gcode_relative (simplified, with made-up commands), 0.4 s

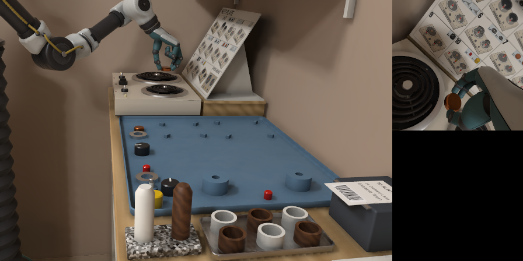R 594 -335 126, 1 0 -100, 85 -52 1, 29, tips 16 24 124, 24 69 125, 6 68 125, -10 42 56, -22 41 51. Base. Camera -475 -1248 369, 77 55 -32, 60 -80 6

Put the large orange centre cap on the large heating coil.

G91 G1 X35.1 Y65.7 Z-9.6 A-0.3 B-0.2 C8.1 S14.9
